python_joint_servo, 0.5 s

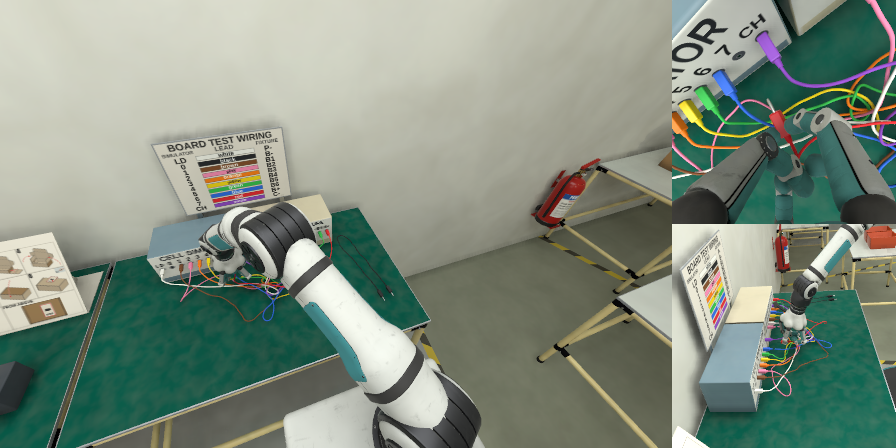R joints -29 55 76 -18 33 -139, 711 315 947, 34 0 -94, -94 -3 -34, 39, tips 0 28 100, 11 -1 143, 16 22 109, -16 22 108, -12 -2 143. Torso joints 780. Base. Camera 21 163 1731, 69 -24 -68, -32 -95 0
arm.servo_j([-0.506, 0.958, 1.321, -0.308, 0.574, -2.427])
arm.gripper.move(0.039)
arm.move_thumb(0.000, 0.028, 0.100)
arm.move_index(0.011, -0.001, 0.143)
arm.move_middle(0.016, 0.022, 0.109)
arm.move_ring(-0.016, 0.022, 0.108)
arm.move_little(-0.012, -0.002, 0.143)
torso.move(0.780)
base.move(0.000, 0.000, 0.000)

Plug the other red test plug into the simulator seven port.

arm.servo_j([-0.488, 1.030, 1.208, -0.284, 0.589, -2.481])
arm.move_thumb(0.000, 0.029, 0.100)
arm.move_index(0.000, 0.000, 0.137)
arm.move_little(0.001, -0.001, 0.136)
